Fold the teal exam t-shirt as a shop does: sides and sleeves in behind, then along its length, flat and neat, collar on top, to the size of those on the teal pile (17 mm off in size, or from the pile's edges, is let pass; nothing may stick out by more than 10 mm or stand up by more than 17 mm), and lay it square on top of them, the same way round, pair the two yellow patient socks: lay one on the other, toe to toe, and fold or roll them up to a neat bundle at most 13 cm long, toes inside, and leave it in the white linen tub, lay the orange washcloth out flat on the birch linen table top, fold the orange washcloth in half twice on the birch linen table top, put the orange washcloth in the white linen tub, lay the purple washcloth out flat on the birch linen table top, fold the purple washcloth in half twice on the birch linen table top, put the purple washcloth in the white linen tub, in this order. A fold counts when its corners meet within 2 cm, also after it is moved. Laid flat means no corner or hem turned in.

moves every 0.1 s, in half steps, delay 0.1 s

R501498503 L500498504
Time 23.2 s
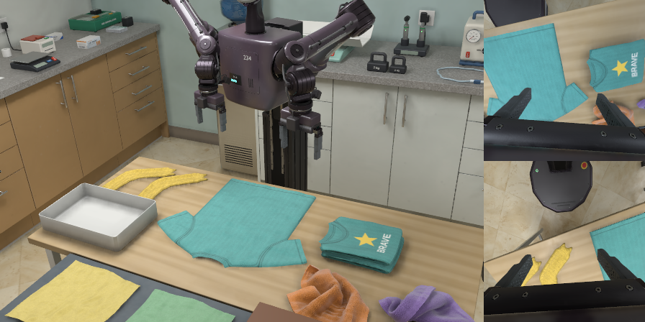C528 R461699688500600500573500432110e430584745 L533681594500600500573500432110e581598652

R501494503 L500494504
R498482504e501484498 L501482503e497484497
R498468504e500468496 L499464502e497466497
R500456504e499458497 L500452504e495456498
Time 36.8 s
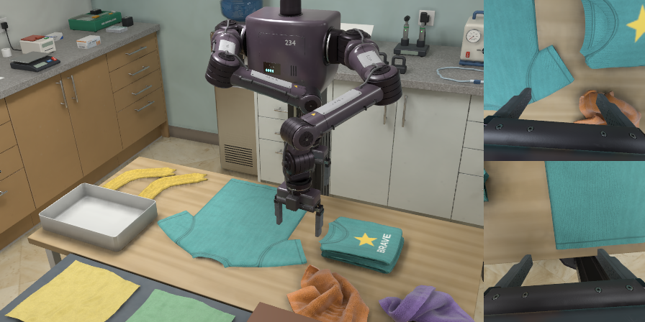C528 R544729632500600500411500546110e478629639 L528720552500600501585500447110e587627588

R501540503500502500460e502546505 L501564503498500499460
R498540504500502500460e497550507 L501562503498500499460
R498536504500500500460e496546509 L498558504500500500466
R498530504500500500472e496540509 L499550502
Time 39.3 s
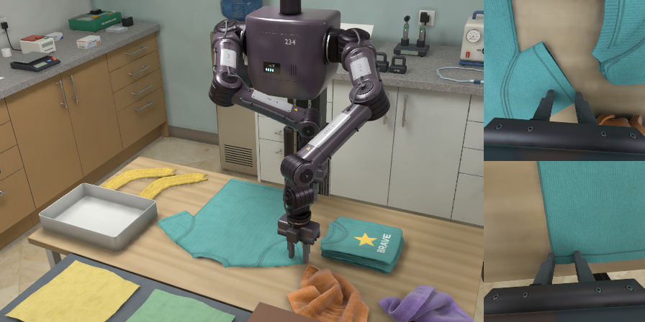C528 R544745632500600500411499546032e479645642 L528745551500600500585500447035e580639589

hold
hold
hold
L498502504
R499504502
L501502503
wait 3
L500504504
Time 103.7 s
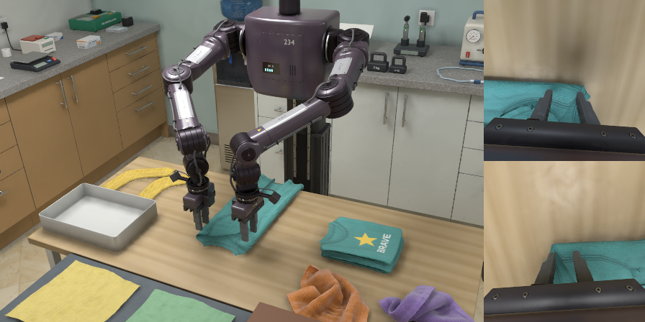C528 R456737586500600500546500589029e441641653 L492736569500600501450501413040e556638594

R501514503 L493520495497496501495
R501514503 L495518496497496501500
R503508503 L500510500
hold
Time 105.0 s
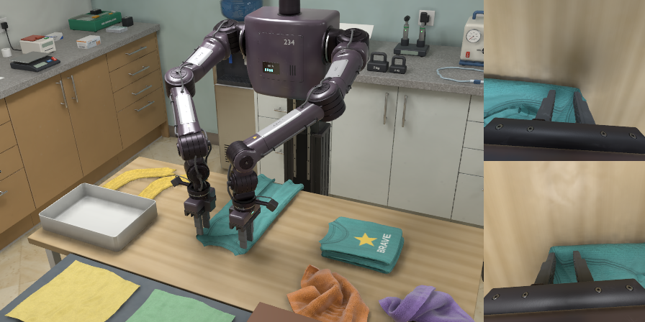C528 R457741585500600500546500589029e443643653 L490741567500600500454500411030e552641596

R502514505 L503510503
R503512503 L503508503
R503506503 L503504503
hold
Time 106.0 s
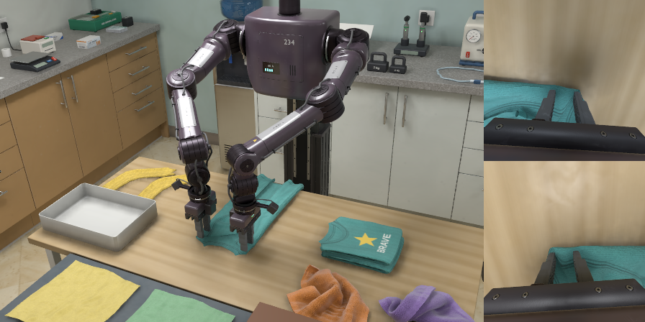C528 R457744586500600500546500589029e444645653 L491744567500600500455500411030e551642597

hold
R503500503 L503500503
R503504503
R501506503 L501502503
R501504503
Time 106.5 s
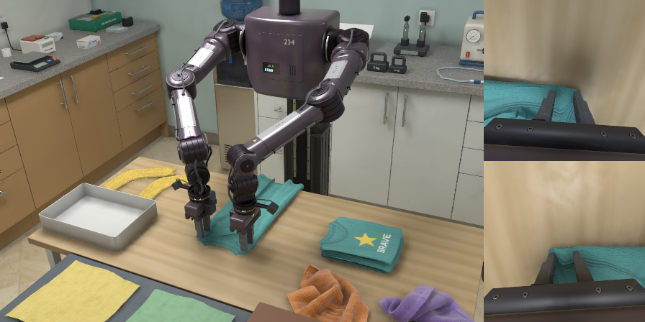C528 R457744586500600500546500589029e444645653 L491744567500600500455500411030e551643597

R501504503 L503500503
R500506504 L503500503
L504502502
hold
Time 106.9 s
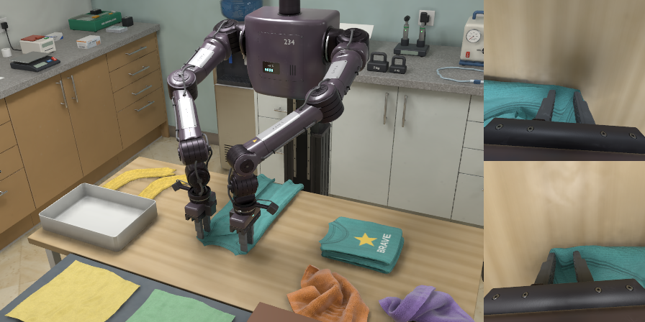C528 R457745586500600500546500589029e444645653 L491744567500600500455500411030e551643597

L501502503
L501502503
R501506503499500502500 L503502503
L503502503
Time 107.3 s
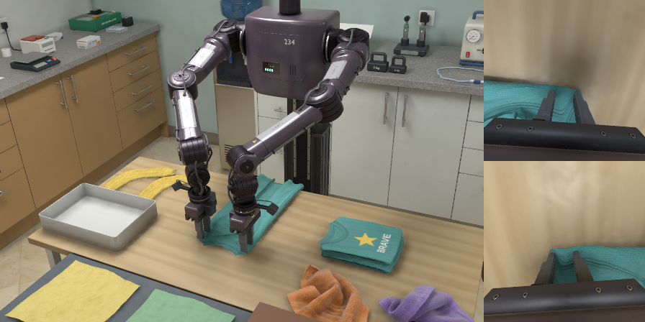C528 R457745586500600500546500589029e444645653 L491745567500600500455500411030e550643598

hold
L502502501
hold
hold
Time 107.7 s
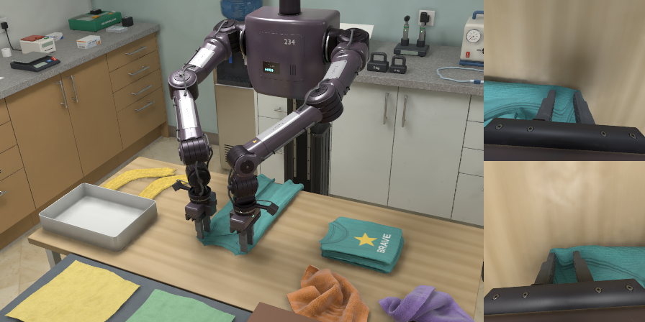C528 R457745586500600500546500589029e445645652 L491745567500600500455500411030e550643598

R501506503500500500495 L503502503500500500495
R502506505
R503506508 L505504504
R503506508 L506504507
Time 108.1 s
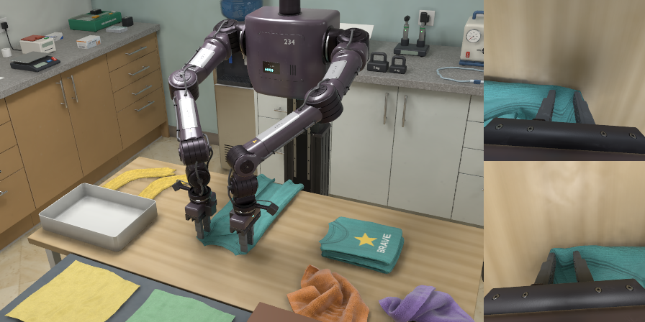C528 R457745586500600501546500589029e445645652 L491745567500600500455500411030e550643598

R504506511 L505502509500500500495
R503504508500500500495 L505502509
R503506508 L506504507500500500495
R503506508498500499495 L506504507
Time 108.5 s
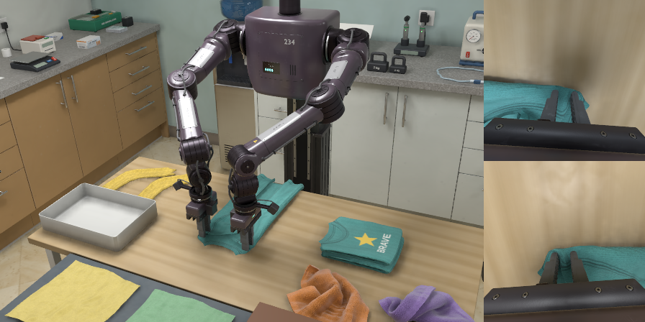C528 R457745587500600501546500589019e444645653 L491745568500600500455500411020e551643597

R504504511 L506504507500500500495
R502506510500500500495 L506504507
R503506508 L504502506500500500497
R502504505500500500497 L504504506
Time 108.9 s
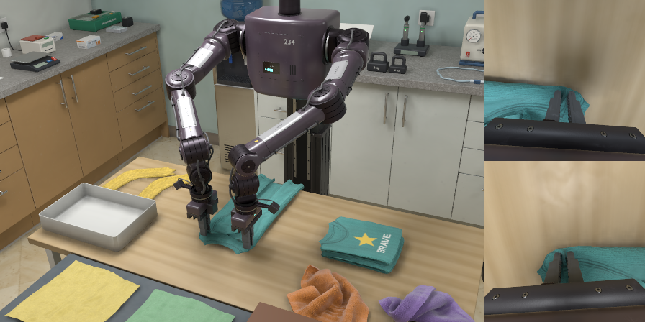C528 R458745588500600500546500589009e443645654 L492745569500600500455500411011e552643597

L503504503500500500497
R500506504500500500497
hold
R500504504
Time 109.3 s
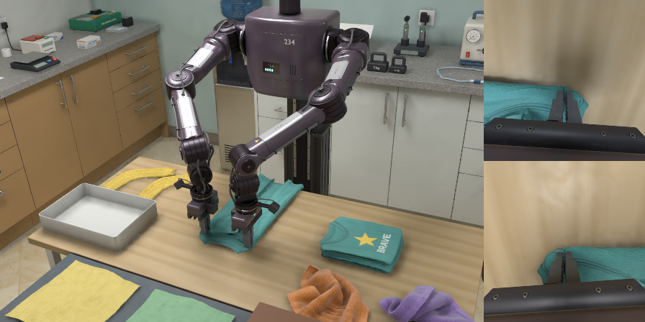C528 R458745588500600500546500589004e443645654 L492745569500600500455500411004e553643597

hold
hold
R500500504497500501504 L505500504
R502496505495500502500 L505494504497500501500
R501490507495500502500 L504490506495500502500
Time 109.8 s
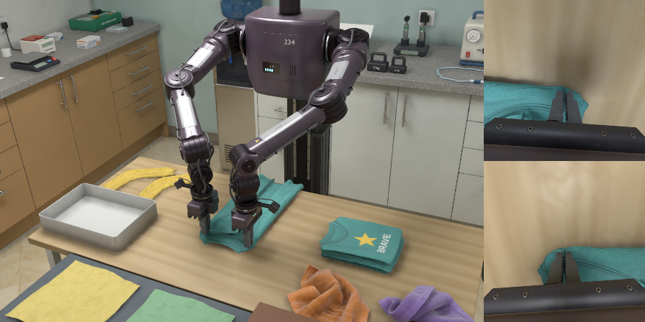C528 R458745588499600499546501589004e442645654 L492745569500600500455500411004e553643596

R503486508495500502500 L503486508494500504500
R505484509494500504500 L505482509494500504500
R507482509494500504500 L507480509494502504500
R504480511491500505500 L509480510492502503500
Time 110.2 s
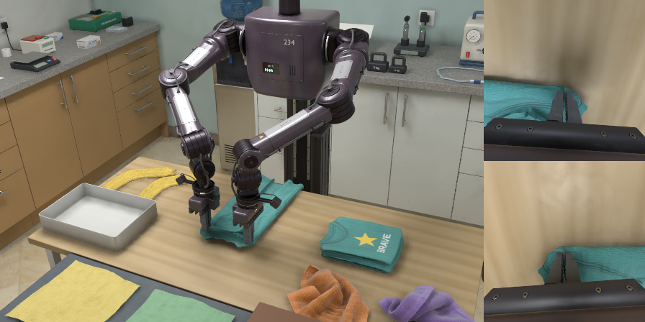C528 R459742590497600495546506589004e437644657 L492742571498600495454495411004e558642594

R505480513489500506500 L508480512489500504500
R508478517487500505500 L507478514486500507500
R510476517486500507500 L510476517485500509500
R511478520485500509500 L513478521486500507500
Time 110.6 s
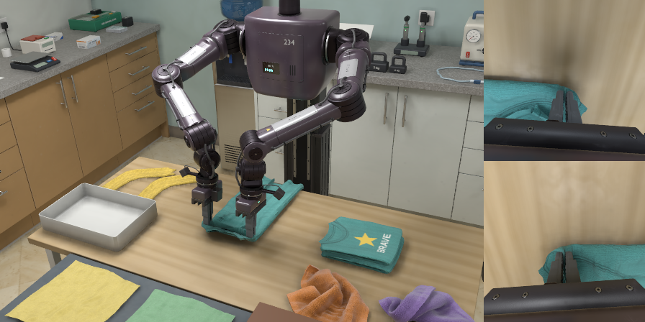C528 R460738592493599486545515588004e432643662 L494738573493599487454485412004e565639591

R513480521486500507500 L512480523486500507500
R512484523486500507500 L512484523485500509500
R512486523483500508500 L513486521485500509500
R512490523483500508500 L513488521484500506500
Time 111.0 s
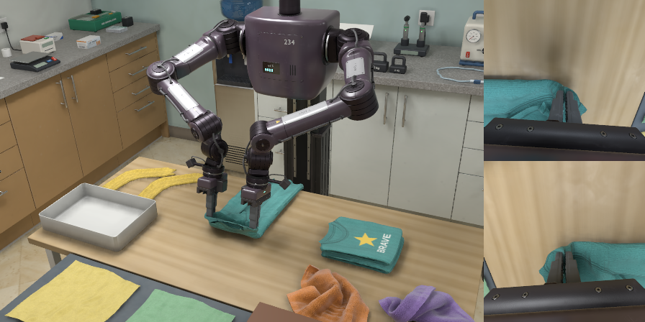C528 R462734597487596475544528585004e426642667 L497734578487596476456473415004e573638590

R512490523483500508500 L512490523483500508500
R512490523485500509500 L512492523485500509500
R512492523486500507500 L514492523486500507500
R512494523486500507500 L512492523487500505500
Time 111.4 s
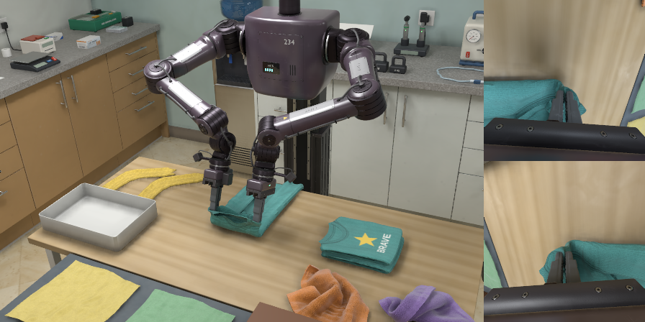C528 R465732601481591464542540581004e423642671 L499732582482592465458460418004e579638589

R510494522489500506500 L513494521487500505500e504498500
R511496520491500505500 L512496518489500506500
R510496517491500505500e500498500 L509496515491500505500
L504498511
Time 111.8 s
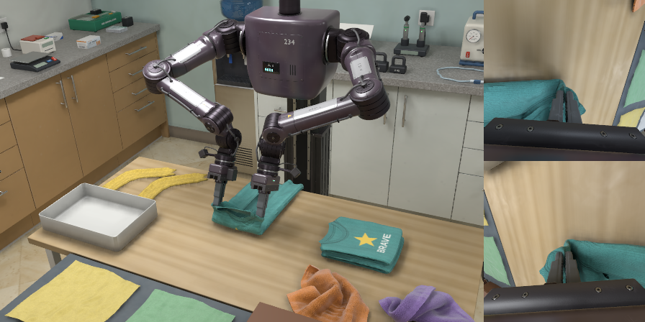C528 R467731606478587457540549578004e422643673 L501731586478588457460452422004e581638589

L502498505497500501500
hold
hold
hold
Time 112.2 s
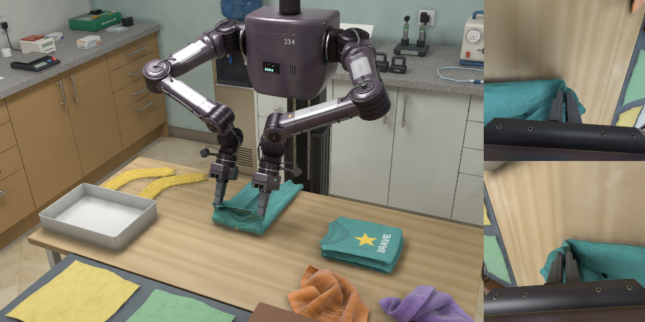C528 R468731606477587456540550577004e422643673 L502730587477587456460450423004e581638589

hold
hold
R502500501
L500498500
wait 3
B497500500
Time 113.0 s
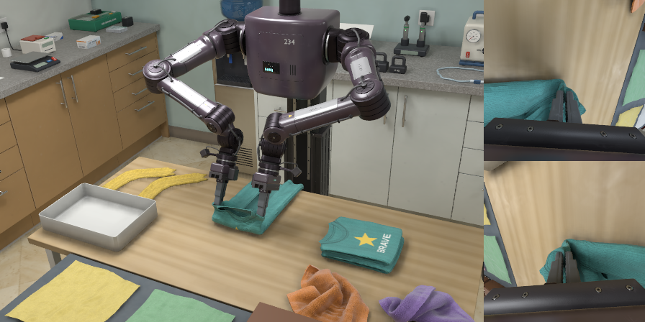C528 R468731606477587456540550577004e422643673 L502730587477587456460450423004e581638589

B487501500
B473501500
R503494508497500501500 B460501500
R506492511 B450502499
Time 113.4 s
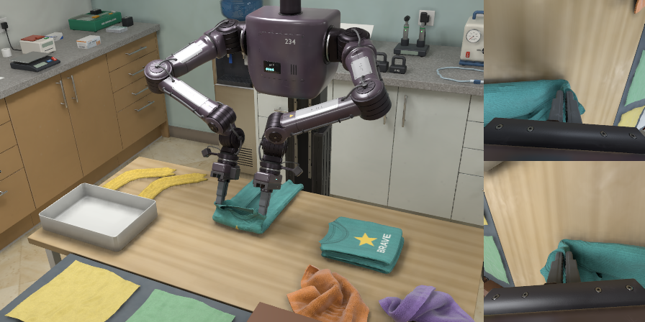C528 R470731610477587456540549577004e425643678 L504731591478587456460451423004e584638594

B444503499
B440503499
B441502500
B444502500
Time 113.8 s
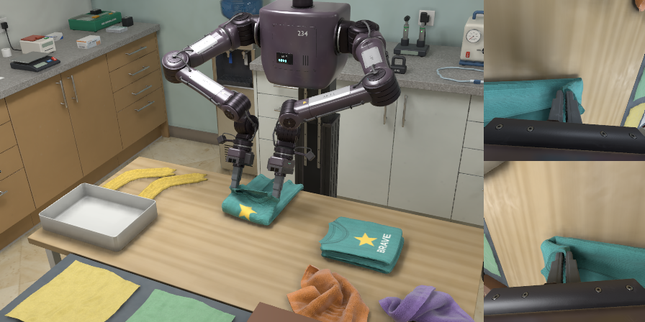C528 R482730633477586455540551577004e436643699 L516730613477587456460450423004e595638615

B451502500
B461502499
B473501499
L499502497 B486500500
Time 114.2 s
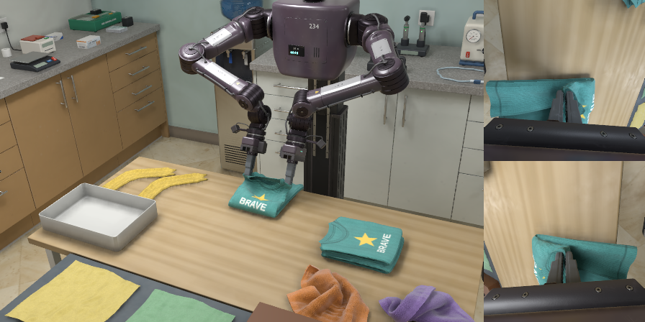C528 R493730652477586455540551577004e447643718 L527730633477586455460450423004e606638634

hold
hold
hold
hold
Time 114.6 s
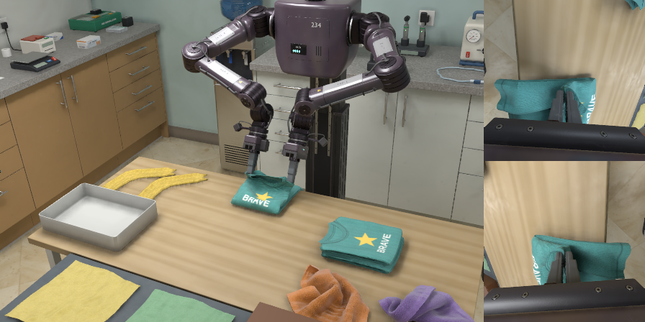C528 R494731654477587455540550577004e449643721 L528731635477587456460450423004e608638637

hold
hold
hold
hold
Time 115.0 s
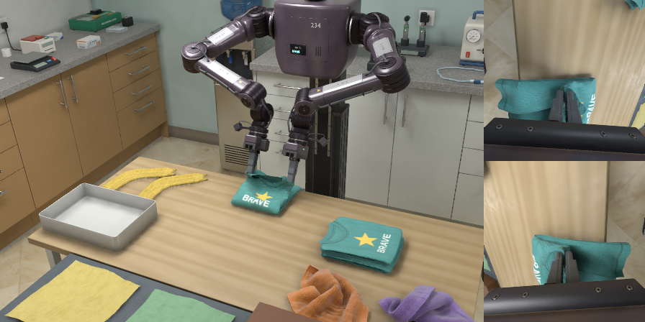C528 R495730655477586455540551577004e449643722 L529730636477587456460450423004e608638637

hold
hold
hold
hold
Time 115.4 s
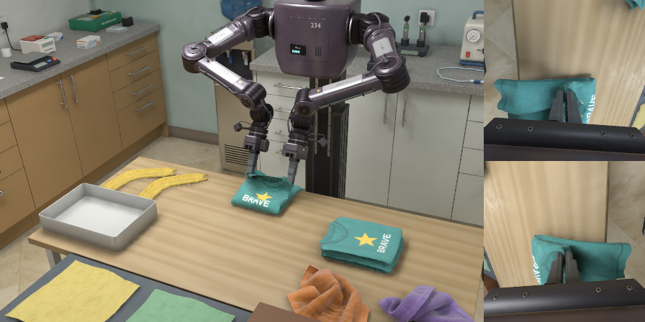C528 R494731654477586455540550577004e449643722 L528731635477587456460450423004e608638637

hold
hold
Re499522513
Re500550530
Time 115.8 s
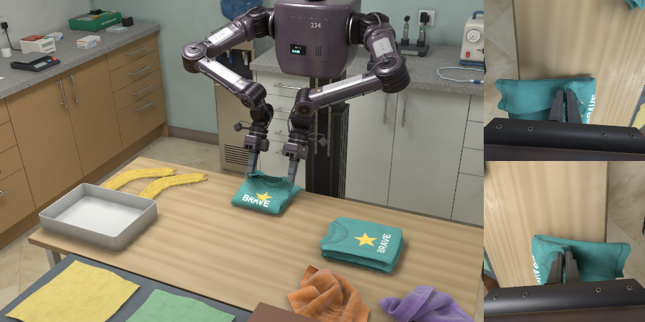C528 R495731654477586455540550577004e449643722 L529730635477587456460450423004e608638637

R501498503e502564540
Re507562540
Re509560539
Re514558539
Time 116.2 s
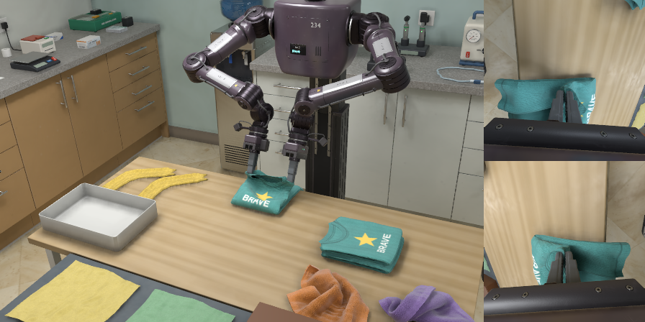C528 R495731654477587455540550577004e449655729 L528730635477587456460450423004e608638637

Re518556538
Re523554538
Re525552537
Re528550536
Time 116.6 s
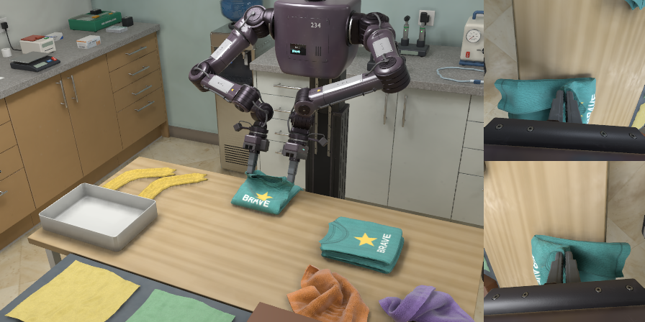C528 R494731654477587456540550577004e454668738 L528730635477587456460450423004e608638637

Re530546537
Re532542536
Re533538534
Re531534533
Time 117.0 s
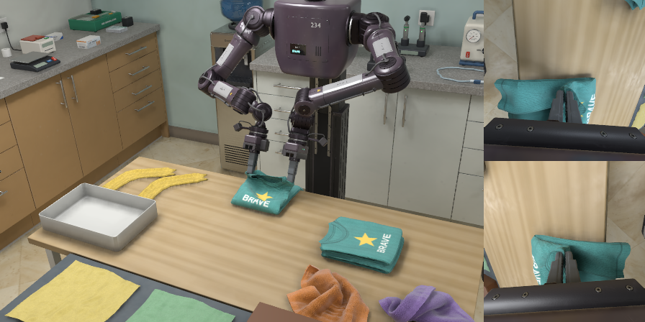C528 R495731654477587456540550577004e461678747 L528730635477587456460450423004e608638637

Re528528532
Re527524529
Re526520526
Re522516525
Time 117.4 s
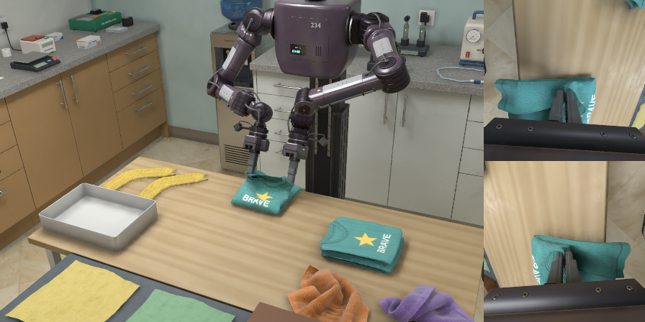C528 R495731654477587456540550577004e468686754 L528730635477587456460450423004e608638637

R499498502e521514522
Re520512520
Re519510517
Re518508514
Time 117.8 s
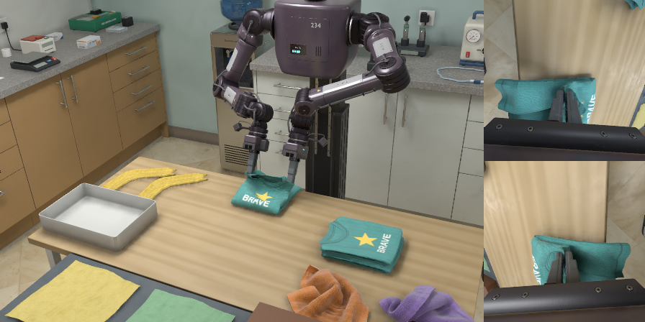C528 R494731654477587456540550577004e473689760 L528730635477587456460450423004e608638637

Re517508512
Re518508510
Re518508508
R502498501497500503500 L501500503497500501500
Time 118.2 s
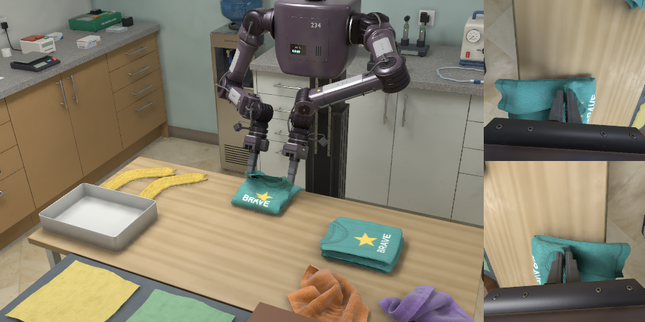C528 R494731654477587455540550577004e477691764 L528730635477587456460450423004e608638637

R505500504494498504500 L502502505494502504500
R504502506489496504500 L503504508491504507500
R505504509487496505500 L507504509488504508500
R507504509486494507500e449468497 L507504509486506507500
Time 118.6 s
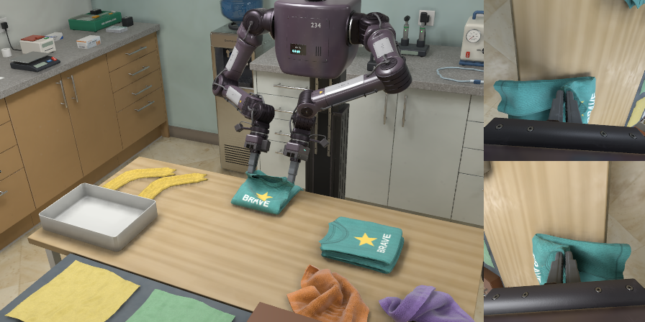C528 R495731655476583450537555574004e473689765 L529731636473584452460445426004e609639637

R509506510484494506500e451466492 L506506511485506509500
R509508510484494506500e448460484 L506506511485506509500
R506506511483494508500e452458475 L506506511484506511500
R506508511483494508500e464464473 L504506511483506510500
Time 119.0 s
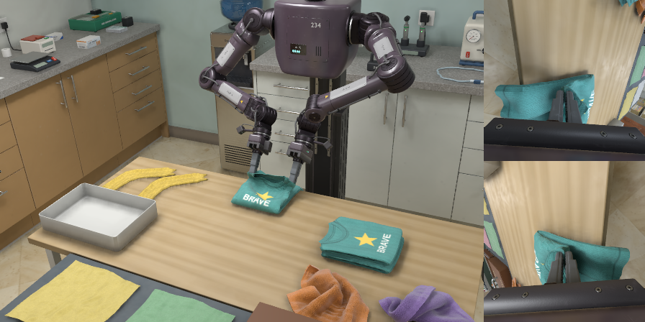C528 R496733657474575440531566569004e460680763 L530733638466576444461435435004e610638637

R506510511483492508500e474474474 L505508513483506510500
R506508511482492507500 L506508511482508512500
R506508511482494505500 L504508511484508511500e443474501
R504506511485496504500 L499508513490506509500e488514503
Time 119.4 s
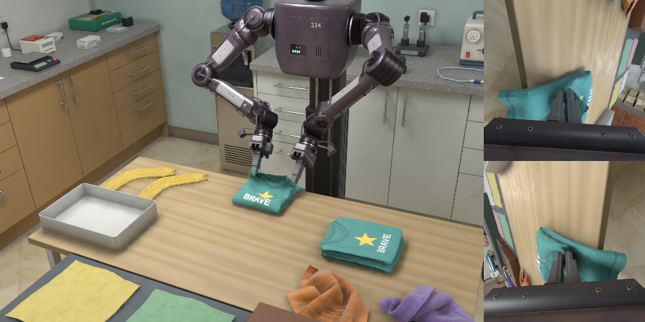C528 R497735659474565429523576561004e454674757 L531735640457565437463424446004e601632637

R506504507489496504500 L498510514494506508500e537558505
R507504505491498505500 L507502503492504508500e552574510
R507502505492498503500 L511498496491502507500e538558512
R504502506492498503500 L507500499491502507500e512542512
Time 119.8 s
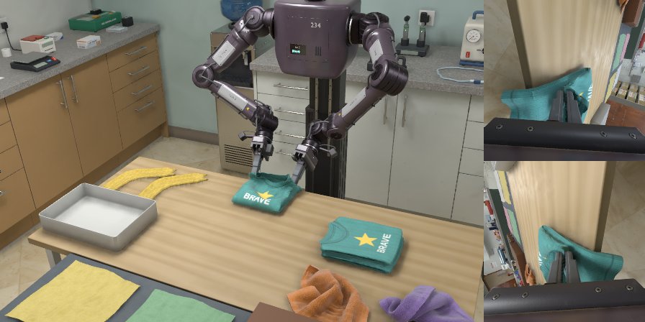C528 R498736660473559423520581555004e454675756 L532736642453560435465420452004e606641638

R502506505490496502500 L499504506492504508500e506548516
R503508508488494503500 L500506509490504509500e512560523
R503506508487494505500 L505506504487504510500e507558525
R506506507487496505500 L507504505487504510500e496542520
